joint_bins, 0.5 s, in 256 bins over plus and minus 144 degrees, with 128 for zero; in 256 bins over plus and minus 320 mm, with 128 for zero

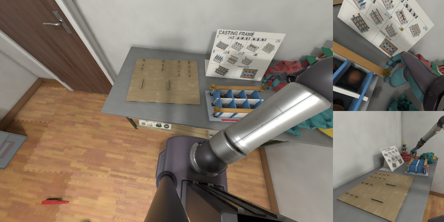R joints 47 42 -3 75 43 48 -77, 533 -388 121, -1 0 -100, 100 6 -1, 20, tips 15 29 124, 24 63 125, 6 64 125, -9 41 57, -21 41 52. Torso joints 608. Base. Camera 3 161 673, 44 6 -90, 14 -99 0

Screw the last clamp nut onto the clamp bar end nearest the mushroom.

99 131 96 133 118 119 182 13 128 128 128 128 128 128 128 128 128 128 129 127 128 128 128 128 128 128 128
